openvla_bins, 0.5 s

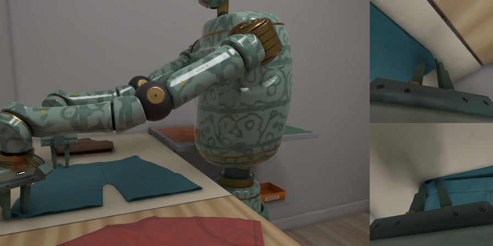R -422 142 992, -1 99 17, 93 -5 37, 27. L -384 199 660, -18 94 29, -61 13 -78, 27. Base. Camera 1125, 0 -99 -17

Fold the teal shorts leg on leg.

133 127 130 127 127 128 23 131 127 132 128 128 126 22 128 128 128
